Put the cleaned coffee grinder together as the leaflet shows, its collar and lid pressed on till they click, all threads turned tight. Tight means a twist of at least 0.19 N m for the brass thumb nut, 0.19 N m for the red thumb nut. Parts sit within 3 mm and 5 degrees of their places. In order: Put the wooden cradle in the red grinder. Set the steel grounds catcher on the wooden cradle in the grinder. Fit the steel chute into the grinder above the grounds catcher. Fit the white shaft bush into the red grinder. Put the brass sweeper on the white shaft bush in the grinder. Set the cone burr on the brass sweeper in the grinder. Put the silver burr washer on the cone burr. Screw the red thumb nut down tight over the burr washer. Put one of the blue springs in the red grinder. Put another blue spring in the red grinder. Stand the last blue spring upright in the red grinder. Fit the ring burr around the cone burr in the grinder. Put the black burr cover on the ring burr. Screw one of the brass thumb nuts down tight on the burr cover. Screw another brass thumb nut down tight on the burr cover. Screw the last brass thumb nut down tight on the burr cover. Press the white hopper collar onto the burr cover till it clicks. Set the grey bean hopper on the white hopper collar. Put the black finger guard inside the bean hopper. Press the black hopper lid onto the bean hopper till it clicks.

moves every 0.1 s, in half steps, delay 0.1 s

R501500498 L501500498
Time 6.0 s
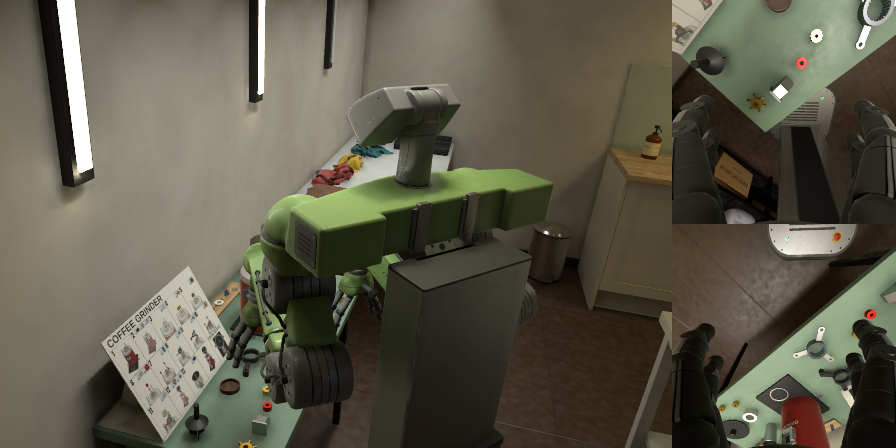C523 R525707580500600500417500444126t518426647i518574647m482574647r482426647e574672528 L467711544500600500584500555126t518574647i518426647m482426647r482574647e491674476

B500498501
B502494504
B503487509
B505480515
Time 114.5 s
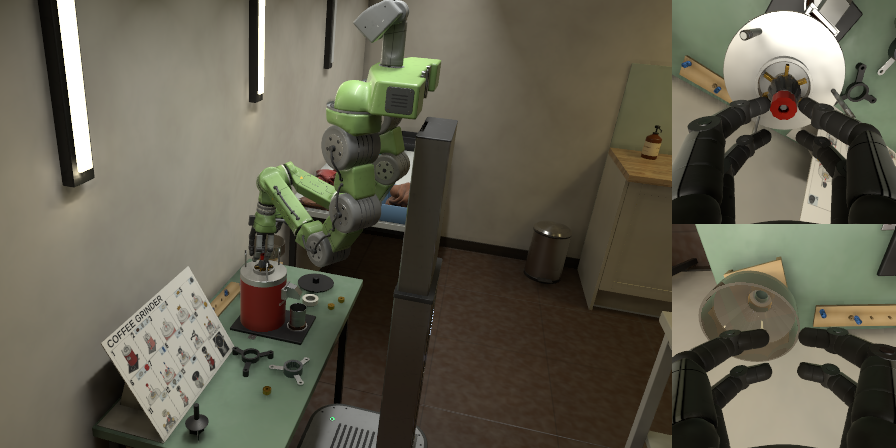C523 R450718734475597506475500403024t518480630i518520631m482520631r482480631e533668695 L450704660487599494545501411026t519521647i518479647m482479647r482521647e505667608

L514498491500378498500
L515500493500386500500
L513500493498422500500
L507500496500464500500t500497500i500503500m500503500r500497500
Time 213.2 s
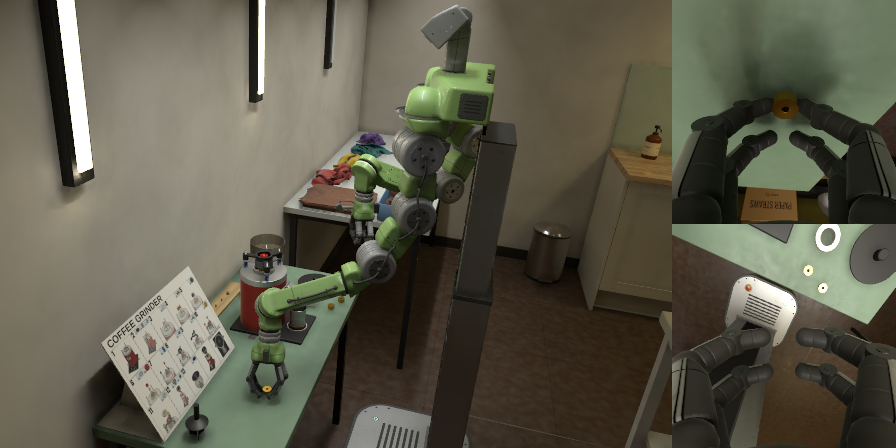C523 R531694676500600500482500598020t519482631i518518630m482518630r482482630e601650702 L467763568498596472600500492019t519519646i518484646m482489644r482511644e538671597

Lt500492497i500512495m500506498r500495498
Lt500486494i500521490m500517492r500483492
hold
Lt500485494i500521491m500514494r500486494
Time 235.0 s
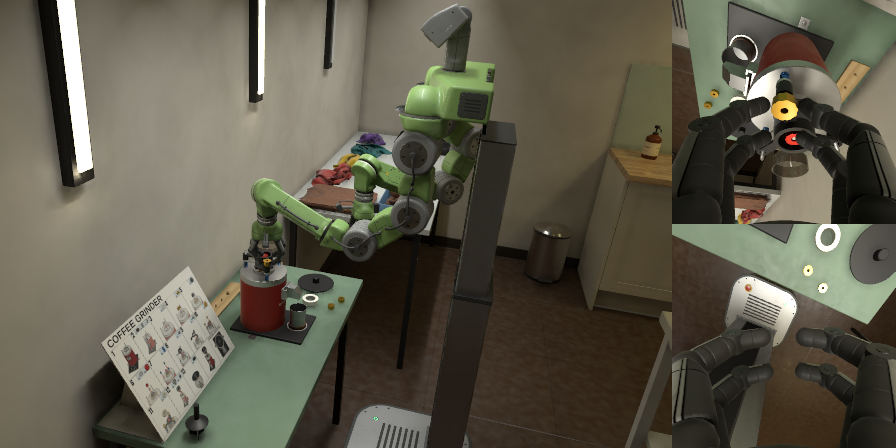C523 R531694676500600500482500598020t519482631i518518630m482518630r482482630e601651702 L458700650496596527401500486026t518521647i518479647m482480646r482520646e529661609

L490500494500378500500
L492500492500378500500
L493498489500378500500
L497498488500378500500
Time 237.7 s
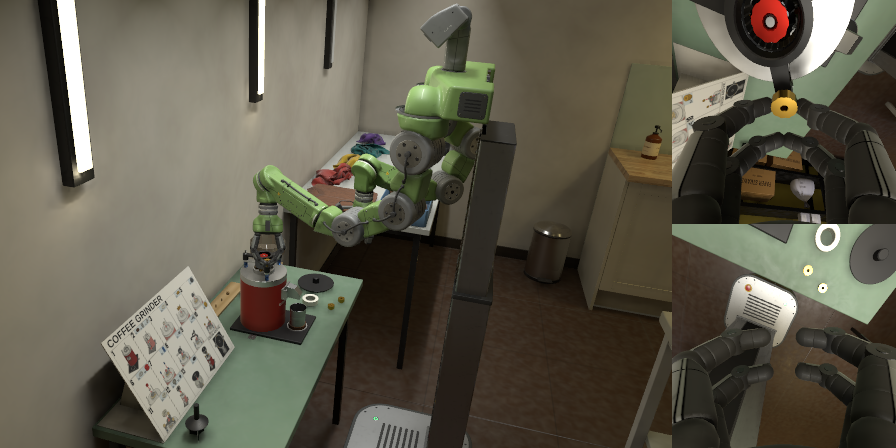C523 R531694676500600500482500598020t519482631i518518630m482518630r482482630e601651702 L459700642503596472600500509017t518516646i518483646m482494642r482506642e522656621

L498498498500550500500
L492498500502594500500
L491500504502618500500
L491498506500622502500
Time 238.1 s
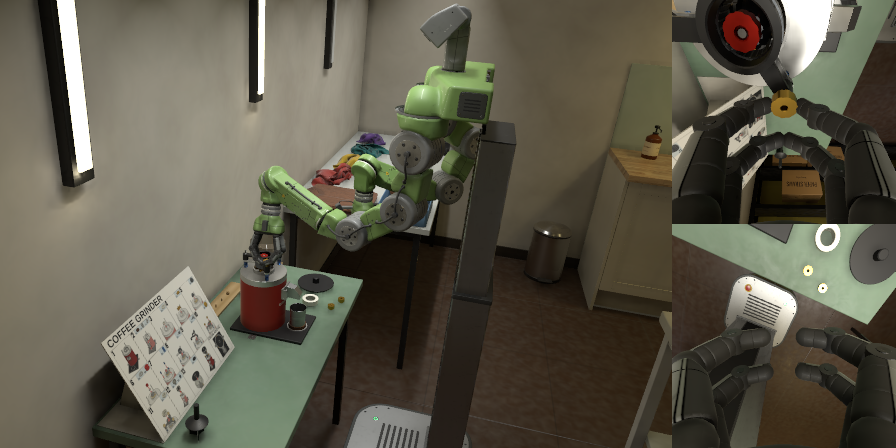C523 R531694676500600500482501598020t519482631i518518630m482518630r482482630e601651702 L457700643491596474594500465017t518516646i518483646m482495642r482506642e525659620

L494498508500622502500
L496500509500622500500
L498500511500622500500
L503498512500624500500
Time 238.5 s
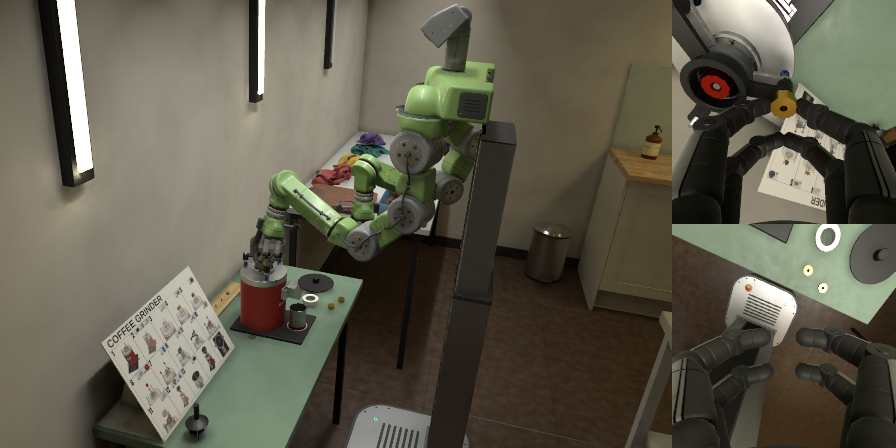C523 R531694676500600499482501598020t519482631i518518630m482518630r482482630e601651702 L454700645474596491534500406017t518516646i518483646m482495642r482506642e533664615

L507498511500624500500
L509498510502624500500
L512498509502622500500
L514498507500622500500
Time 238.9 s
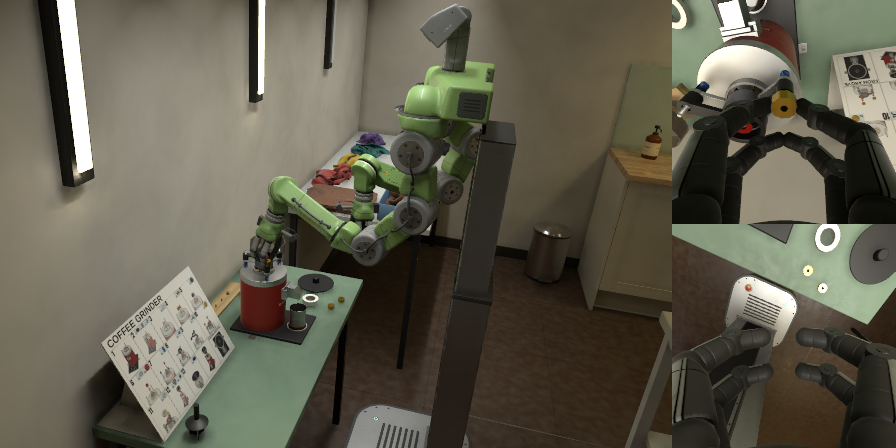C523 R531694676500600499482501598020t519482631i518518630m482518630r482482630e601651702 L455700649477596514448500414017t518516646i518483647m482495642r482506642e536665610

L515500505500622500500
L516498500500622500500
L516498498500622500500
L516500496500624500500
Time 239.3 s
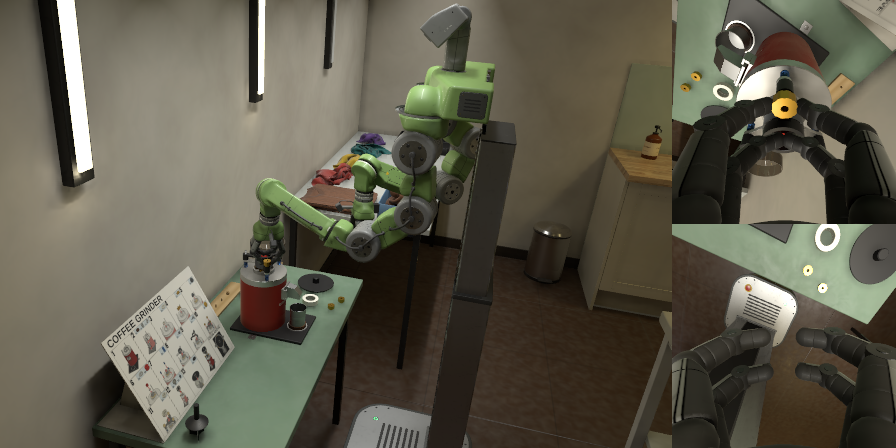C523 R531694676500600499482501598020t519482631i518518630m482518630r482482630e601651702 L458700651495596527401500485017t518517646i518483646m482495642r482506642e531662609

L515498493500624500500
L514498489500622500500
L511498487500622500500
L509498486500622500500
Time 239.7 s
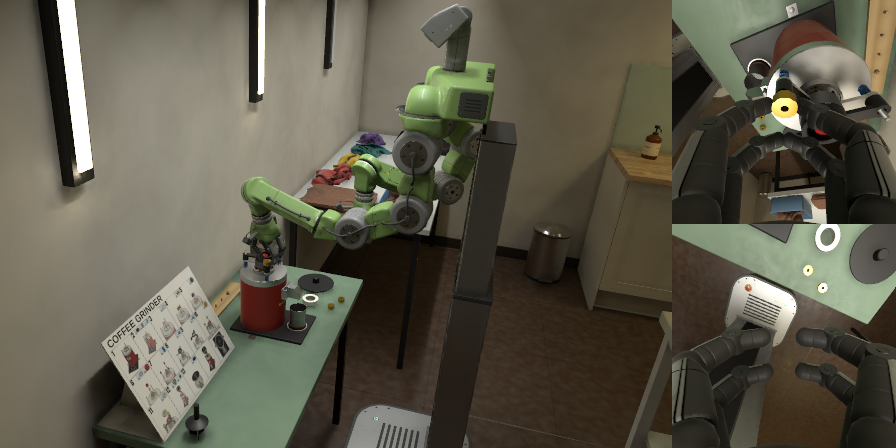C523 R531694676500600500482500598020t519482631i518518630m482518630r482482630e601651702 L461700650518596521425500567017t518517646i518484646m482495642r482506642e523653611

L507498484500622500500
L504498483498622500500
L500498484498622500500
L498498484498624500500
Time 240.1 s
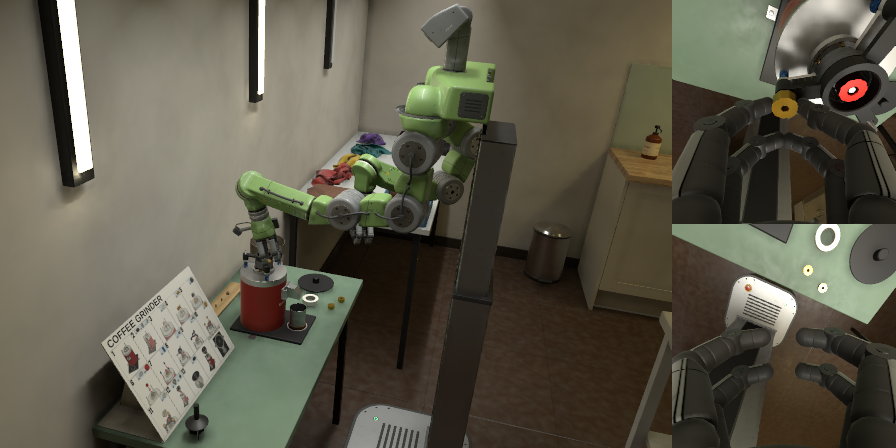C523 R531694676500600500482500598020t519482631i518518630m482518630r482482630e601651702 L463700647527596499504500600017t518517646i518484646m482495642r482506642e517642616

L495498485500622500500
L493498487500614500500t500488496i500517493m500507497r500492497
Re500502500 L496498491500578502500t500496499i500506498m500503499r500497499e514478507
L499500496500536502500t500501500i500499500m500499500r500501500
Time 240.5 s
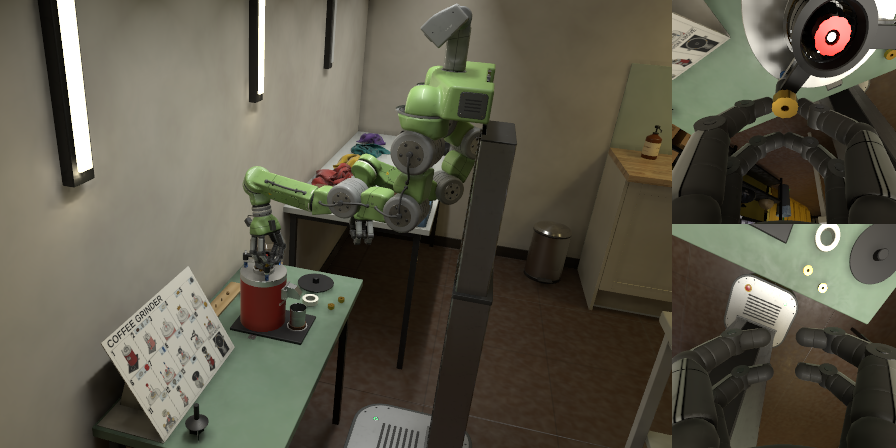C523 R531694676500600500482500598020t519482631i518518630m482518630r482482630e601651702 L461700643518596479576500565018t518517646i518484646m482494642r482506642e517635620

L502500498500506500500i500499500m500499500r500501500
L504500499500488500500t500502500i500498500m500498500r500502500
L505498503500448500500t500502500i500498500m500498500r500502500
L508498506500406500500
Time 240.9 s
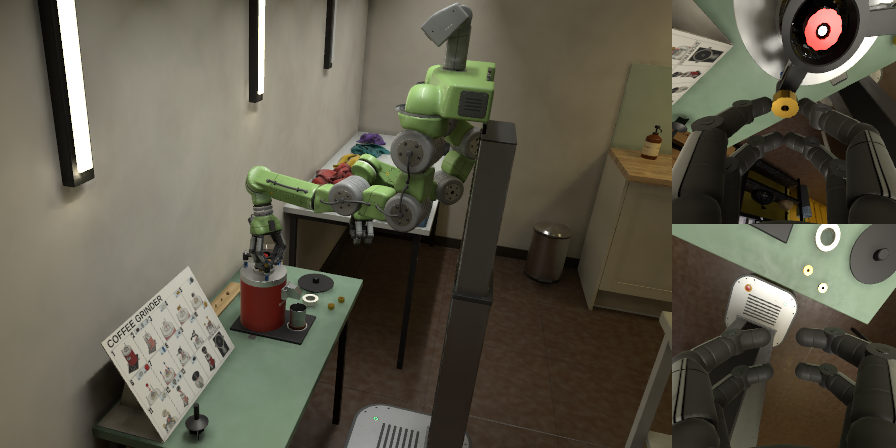C523 R531694676500600500482500598020t519482631i518518630m482518630r482482630e601651702 L461700643517596479577500564023t518520646i518481647m482492643r482508643e518633621

L506498509500386500500
L507500511500384500500
L505498511500384500500
L502498510500382500500t500499499m500494501r500505501
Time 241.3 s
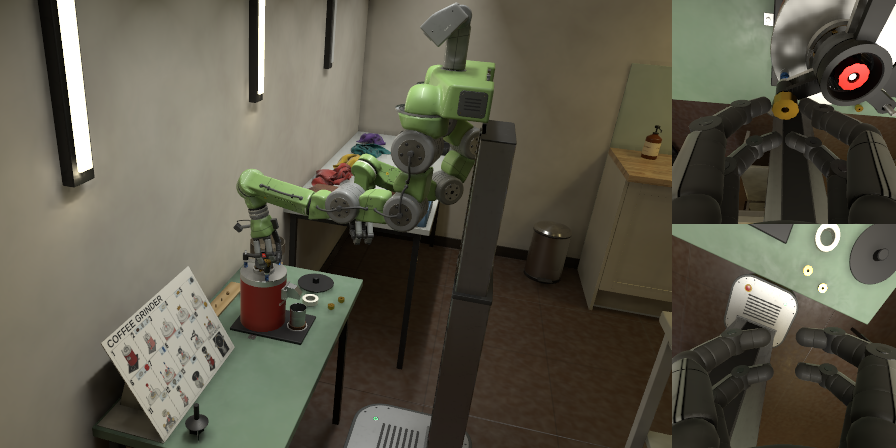C523 R531694676500600500482500598020t519482631i518518630m482518630r482482630e601651702 L462700646527596497508501600025t518521646i518480647m482491643r482509643e516637618

L500498510502382500500t500499500i500499500m500491503r500508503
L498500511502384498500m500492502r500507502
L494500508500384498500
L491500506500384500500
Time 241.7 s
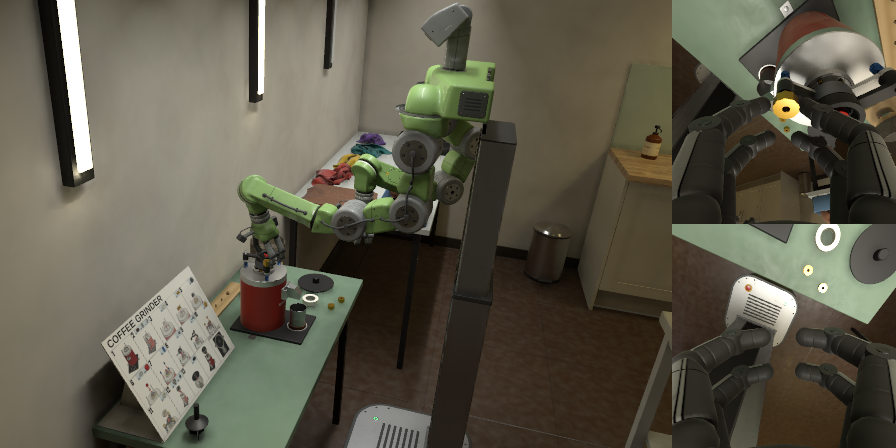C523 R531694676500600500482500598020t519482631i518518630m482518630r482482630e601651702 L461700649520596519431500572025t518520646i518479647m482483645r482516645e520648613

L491500504500382500500
L490498502500382500500
L490498500500382500500r500501501
L489498498500384500500t500501500m500499501r500502501
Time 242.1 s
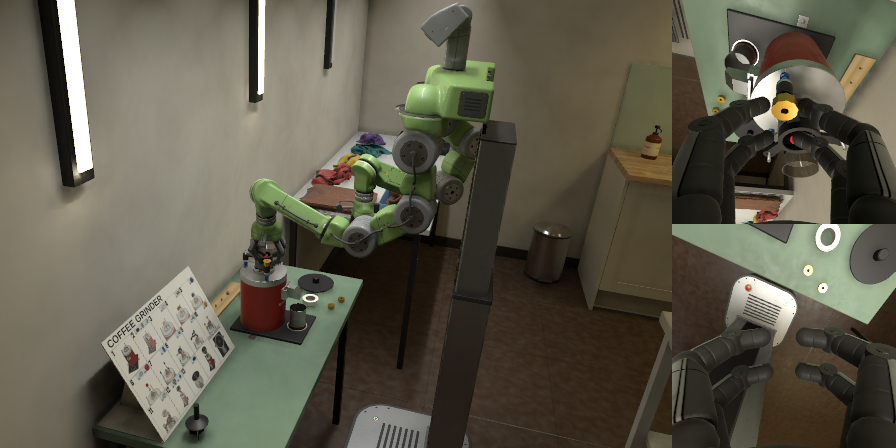C523 R531694676500600500482500598020t519482631i518518630m482518630r482482630e601651702 L458700650499596527400500496025t518520647i518479647m482482645r482517645e529658609

L490500494500382500500
L492500494500382500500m500498501
L494500491500382500500r500502501
L495498489500382500500m500498501
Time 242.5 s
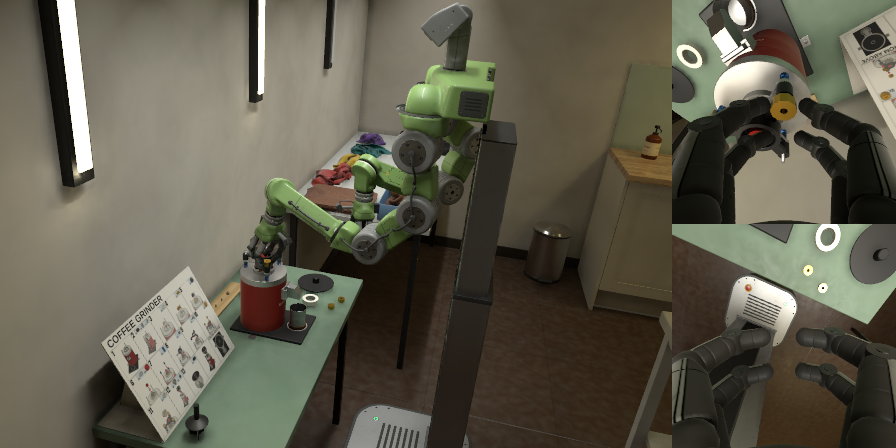C523 R531694676500600500482500598020t519482631i518518630m482518630r482482630e601651702 L455700649479596517436500423026t518521647i518479647m482481646r482519646e536663609

L497498486502382500500
L499500488500384500500r500501500
L503500487500384500500
L506498488500382500500
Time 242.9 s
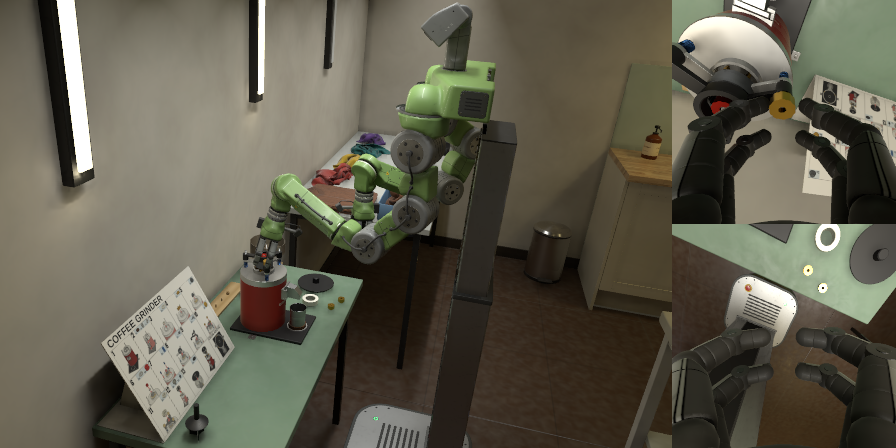C523 R531694676500600500482500598020t519482631i518518630m482518630r482482630e601651702 L454700646473596496515500401026t518521647i518479647m482479647r482520647e536664612

L508498488500382500500
L510498490500384498500
L512498491500384498500
L511498495500390500500
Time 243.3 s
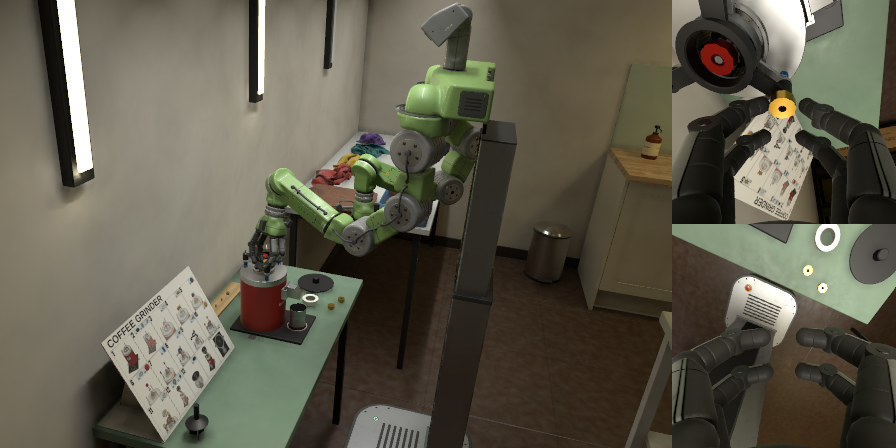C523 R531694676500600500482500598020t519482631i518518630m482518630r482482630e601651702 L456700643485596477584500446027t518521647i518478647m482479647r482521646e529661617

L510498498500426500500
L506498499500466500500t500497500i500504500m500503500r500498500
Lt500495500i500506500m500506500r500495500
Lt500495500
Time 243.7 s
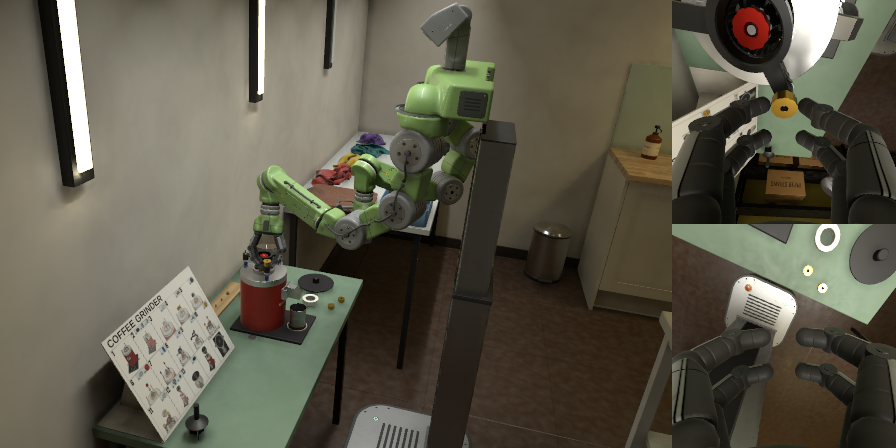C523 R531694676500600500482500598020t519482631i518518630m482518630r482482630e601651702 L458700643497596473599500488023t518520647i518480647m482480647r482520646e524658620

Lt500499500i500502499m500502499r500499500
L502500498t500494498i500511496m500508497r500493497
L502500498500500500500t500489495i500519492m500516493r500485494
Lt500485493i500525489m500520491r500480491
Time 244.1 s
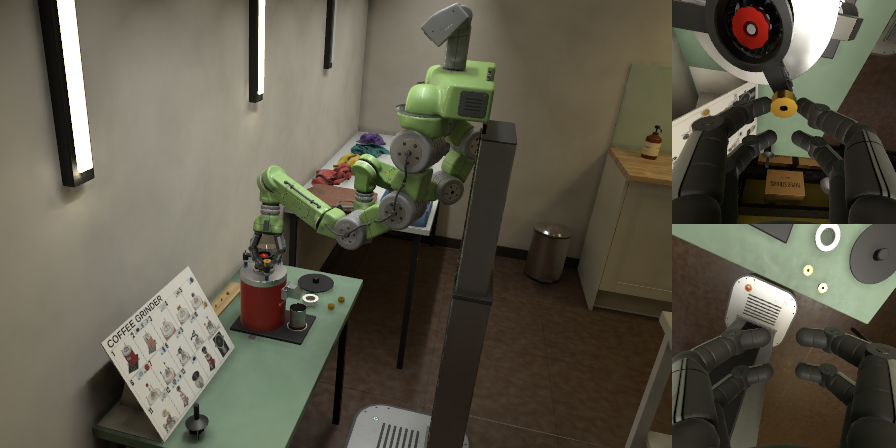C523 R531694676500600500482500598020t519482631i518518630m482518630r482482630e601651702 L458700643497596473599500488019t518517647i518482647m482487645r482514645e524658620

Li500523489
Lt500484493i500525489m500511494r500488494
Lm500511495r500489495
hold
L502498500500508500500
L498498500500544500500
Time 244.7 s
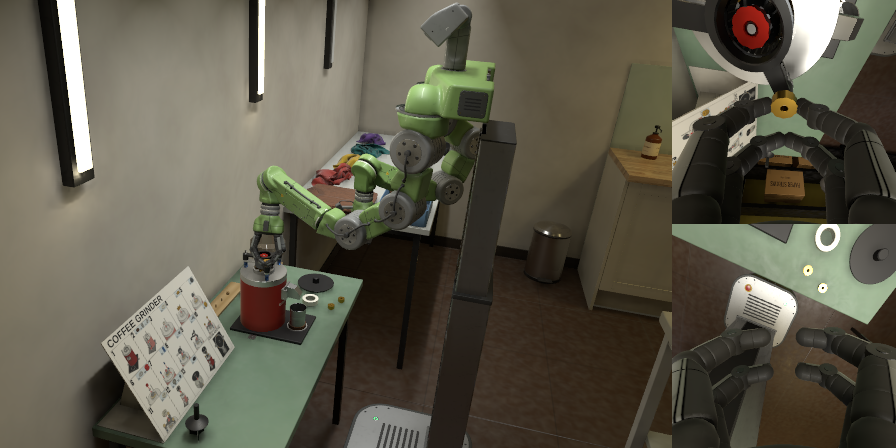C523 R531694676500600500482500598020t519482631i518518630m482518630r482482630e601651702 L458700643496596473599500488017t518516646i518483646m482495642r482507642e524658620

L494498501500584500500
L493498504500606500500
L493498506500612500500
L495500507500612500500
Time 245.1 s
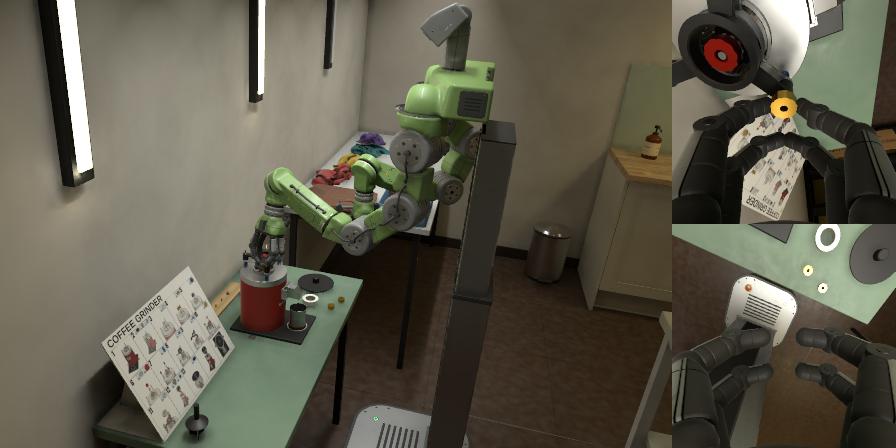C523 R531694676500600499482501598020t519482631i518518630m482518630r482482630e601651702 L456700644482596479575500434017t519516646i518483646m482495642r482507642e529661618

L498500509502612502500
L500498510502612500500
L502498510500612500500t500485494i500524490m500510495
L506498509500612500500
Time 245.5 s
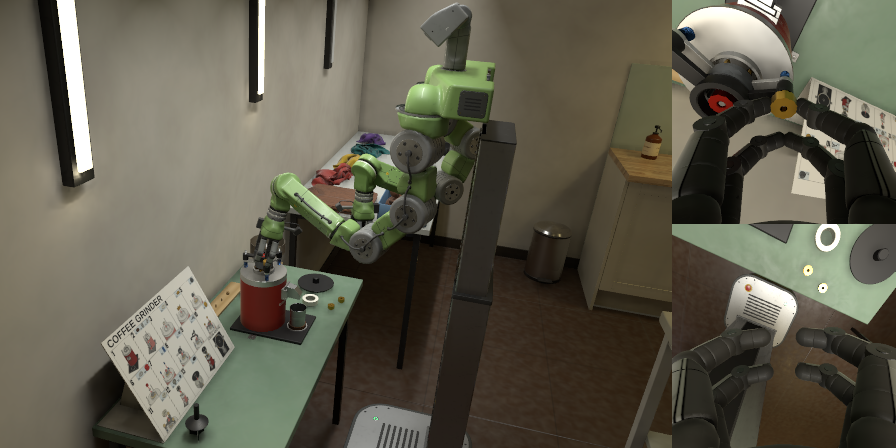C523 R531694676500600499482501598020t519482631i518518630m482518630r482482630e601651702 L454700646473596498505500400017t518516646i518483647m482495642r482507642e535664613

L509498510500612502500
L510500508502612500500
L512498508500612500500t500486495i500522491m500509496r500491496
L513498505500610500500t500487495i500521491m500508497r500492497
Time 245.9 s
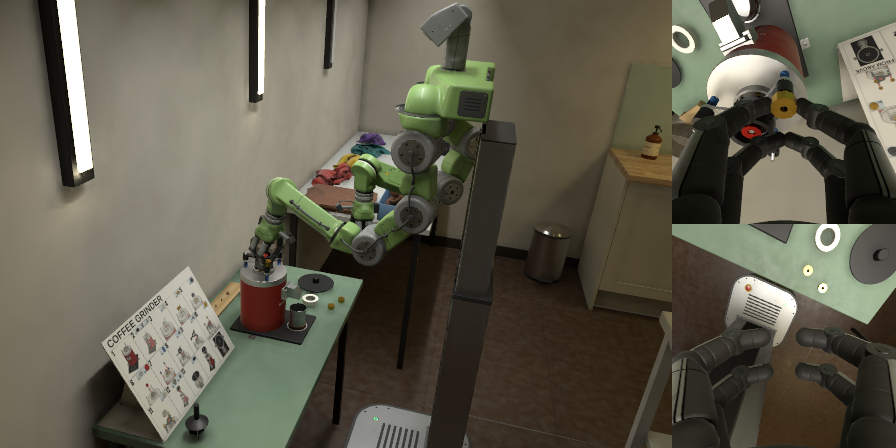C523 R531694676500600499482501598020t519482631i518518630m482518630r482482630e601651702 L455700649480596519432500427017t518516646i518483647m482495642r482507642e536664609

L515498503500612500500i500520492m500507497r500493497
L514500499502612500500t500488496i500518493m500505498r500494498
L516500496500612500500t500489496i500516494m500504498r500496498
L515498494500610500500t500490496i500515494m500502499r500497499
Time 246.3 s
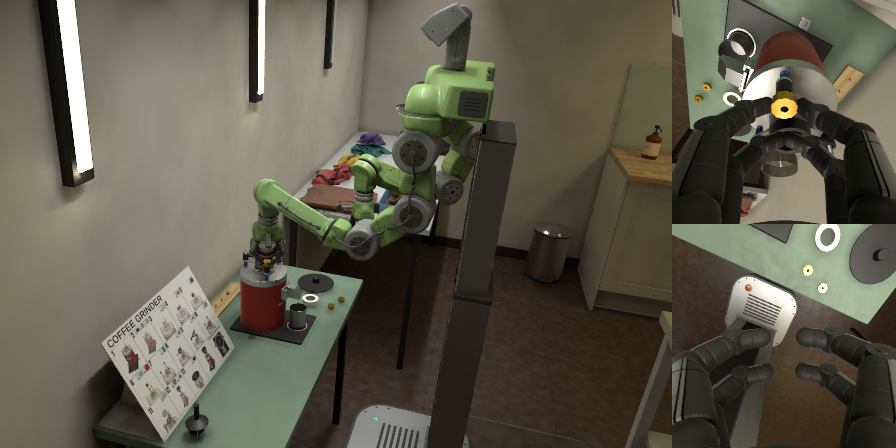C523 R531694676500600499482501598020t519482631i518518630m482518630r482482630e601651702 L458700651499596528400500498018t518517647i518483647m482495643r482507643e530661609

L513498493500604500500t500493497i500511496m500501499r500498499
L509498494500570498500t500497499i500504499m500501500r500499500
L505498495500534498500t500501500i500499500m500501500r500501500
L503498497500508500500i500499500m500499500
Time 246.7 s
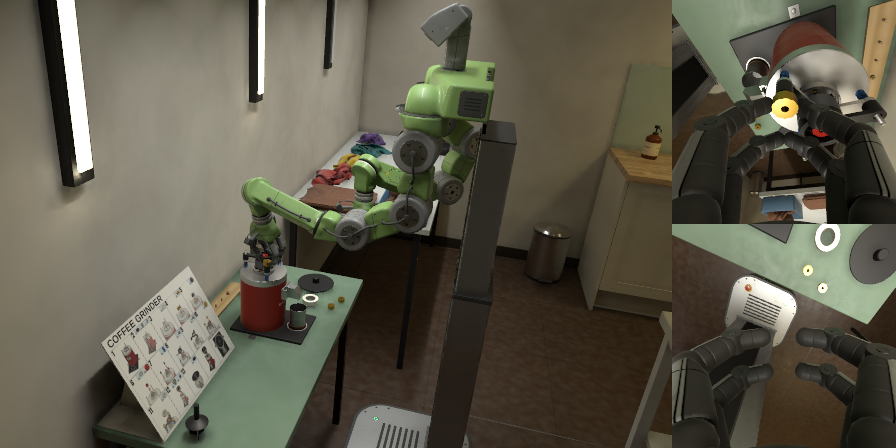C523 R531694676500600500482500598020t519482631i518518630m482518630r482482630e601651702 L461700650515596523417500555019t518518647i518483647m482494643r482508643e523654611

L502498498500488500500t500501500i500498500m500499500r500502500
L498500500500450500500t500502500i500498500m500497500r500502500
L494500501500416500500t500503500i500496500m500496500r500504500
L492500502500398500500i500498500m500497500
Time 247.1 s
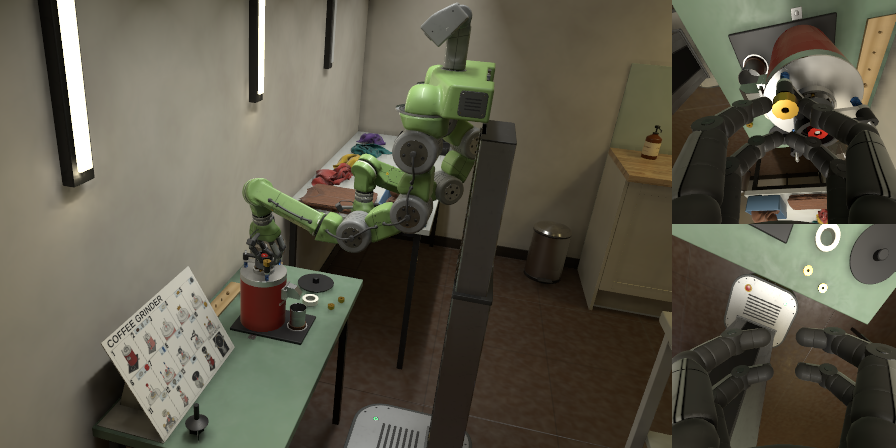C523 R531694676500600500482500598020t519482631i518518630m482518630r482482630e601651702 L460700650510596526407500536024t518521647i518481647m482492643r482510643e524655611

L492498502500400500500
L494498501500430500500t500499500m500493502r500505502
L498500500500466500500t500496499i500504499m500495503r500504503
Lt500494500i500506500r500502503
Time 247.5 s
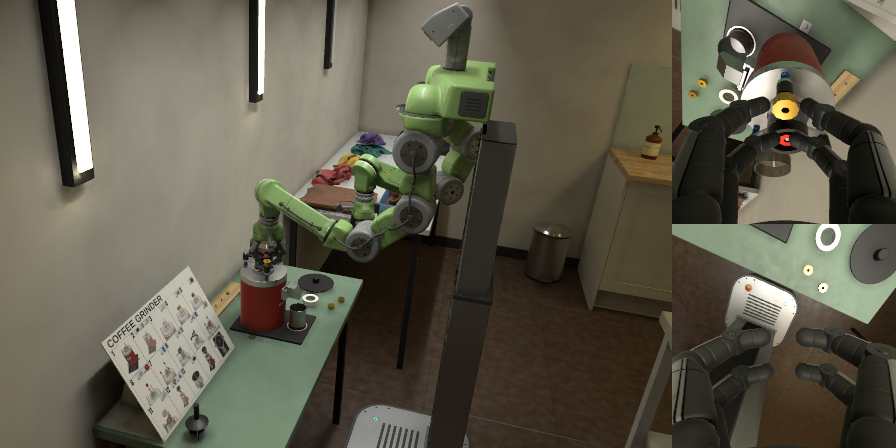C523 R531694676500600500482500598020t519482631i518518630m482518630r482482630e601651702 L458700650494596527402500479027t518522647i518479647m482487644r482514644e531662609

Lt500494500
Lt500496499i500506498m500505499r500495499
Lt500491496i500515494m500513495r500487495
Lt500487493i500521490m500519491r500482491
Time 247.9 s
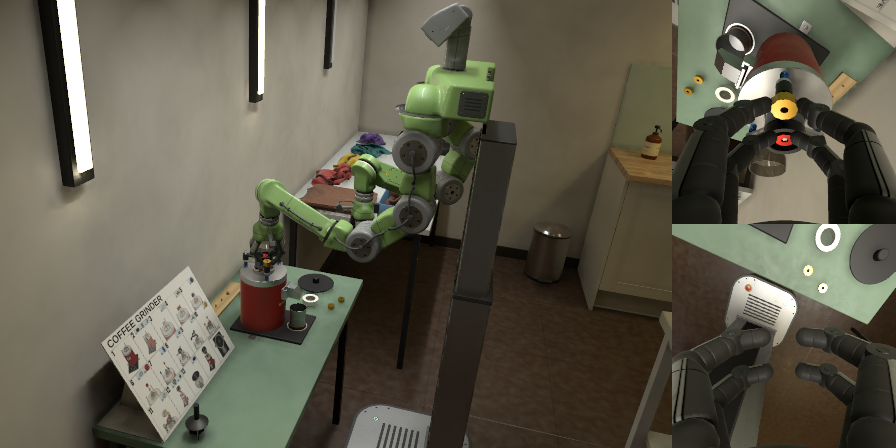C523 R531694676500600500482500598020t519482631i518518630m482518630r482482630e601651702 L457700650494596527403500477020t518518647i518482647m482487646r482514646e531662609

Lt500488495i500519492m500513494r500487494
Lt500486495i500520492m500510496r500490496
L502496498t500484494i500523491m500512495r500488495
Lt500483494i500523490m500513494r500487494
Lt500484494m500512494r500488494
R502498500 L504496499500508500500t500483492i500525488m500514492r500485492
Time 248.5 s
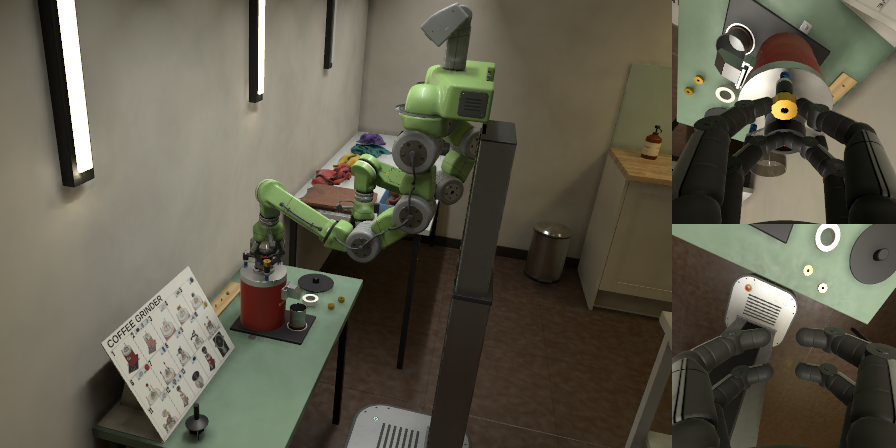C523 R531694676500600500482500598020t519482631i518518630m482518630r482482630e601651702 L457700650494596527403500477017t518517647i518483647m482495643r482506643e531662609

L508496498500548500500t500473485i500539477m500527482r500473482
L512496499500592500500t500468481i500544470m500532476r500467476
L514496497500614500500t500466480i500545469m500534475r500466475
L515496494500620500500i500546468m500534474r500465474
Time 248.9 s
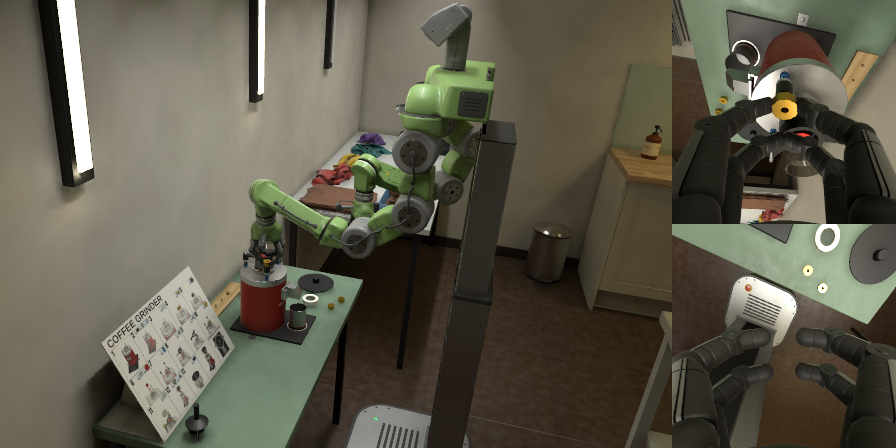C523 R531694676500600500482500598020t519482631i518518630m482518630r482482630e601651702 L459700651506596527402500520016t519516646i518484646m482496642r482505643e528659610

L514496491500622500500
L512496489500622502500
L509496488500622502500
L507496486500622502500
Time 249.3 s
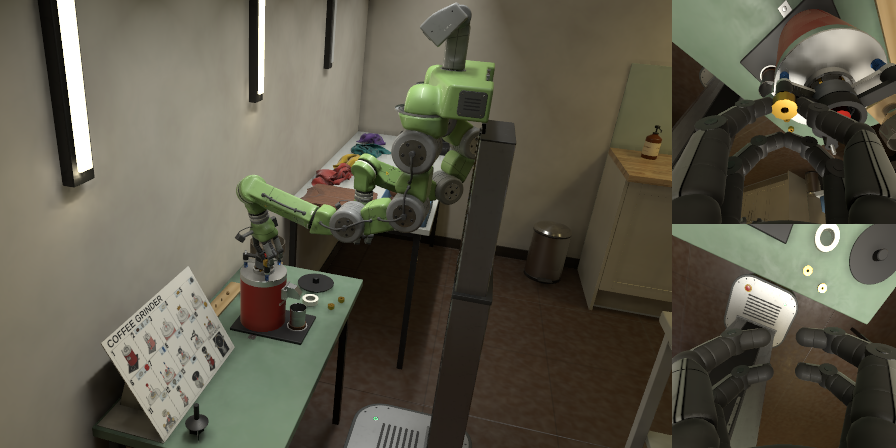C523 R531694676500600500482500598020t519482631i518518630m482518630r482482630e601651702 L462700649524596513452500587016t519516646i518484646m482496642r482505643e520649613

L505496485500622502500
L503496485500614500500
L502496489500574500500
hold
